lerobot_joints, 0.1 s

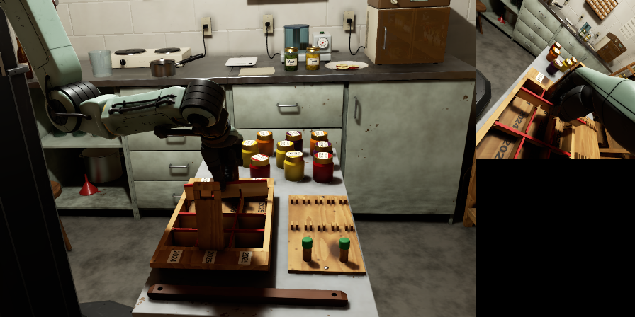R joints 4 14 89 41 -110 -98, 516 93 95, 4 6 -100, -25 97 5, 0, tips 19 48 149, 31 64 150, 7 66 149, -13 52 67. Torso joints 749. Base. Camera 952 -715 531, -40 83 -38, 91 42 -5
{"j1.pos": 4.2, "j2.pos": 14.3, "j3.pos": 88.6, "j4.pos": 41.1, "j5.pos": -109.5, "j6.pos": -97.8, "grip.pos": 0, "thumb_x.pos": 19.3, "thumb_y.pos": 47.8, "thumb_z.pos": 148.6, "index_x.pos": 31.4, "index_y.pos": 63.9, "index_z.pos": 150.1, "middle_x.pos": 7.4, "middle_y.pos": 66.0, "middle_z.pos": 149.4, "ring_x.pos": -13.4, "ring_y.pos": 52.2, "ring_z.pos": 66.9, "t1.pos": 749.1, "forward.pos": 0.0, "left.pos": 0.0, "turn_left.pos": 0.0}

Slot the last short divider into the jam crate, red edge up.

{"j1.pos": 4.2, "j2.pos": 14.3, "j3.pos": 87.9, "j4.pos": 40.9, "j5.pos": -108.9, "j6.pos": -98.4, "grip.pos": 0, "thumb_x.pos": 23.6, "thumb_y.pos": 73.3, "thumb_z.pos": 138.1, "index_x.pos": 28.2, "index_y.pos": 50.7, "index_z.pos": 145.3, "middle_x.pos": 6.8, "middle_y.pos": 54.2, "middle_z.pos": 143.4, "ring_x.pos": -13.4, "ring_y.pos": 52.3, "ring_z.pos": 66.8, "t1.pos": 749.1, "forward.pos": 0.0, "left.pos": 0.0, "turn_left.pos": 0.0}
